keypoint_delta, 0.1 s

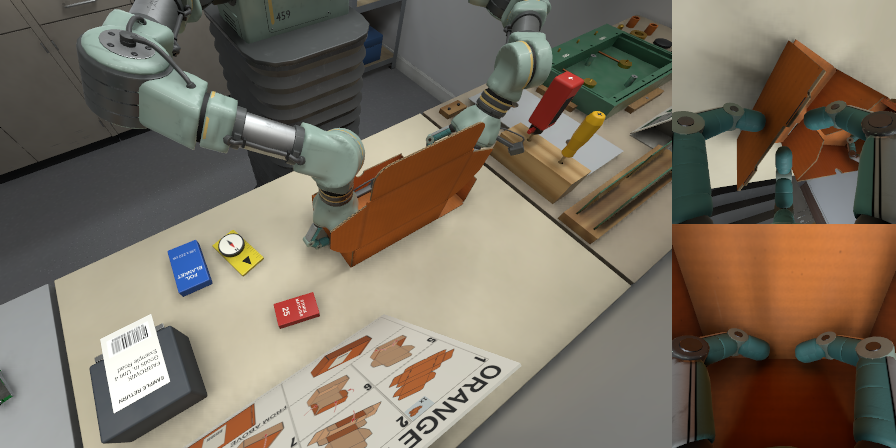R 4 581 345, 1 100 0, 5 0 -100, 30, tips 0 -23 127, 17 11 128, -22 13 130. L 246 527 488, -35 91 -22, 7 -21 -98, 41, tips 0 29 132, 24 -14 131, -25 -15 133. Base. Camera 578, 1 84 55, 100 -1 0

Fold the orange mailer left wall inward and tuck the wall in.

R500515500497499510498499491t500495505i507503505m498501502 L501530504498497492498501506t500501500i507497503m498500500 B500500500
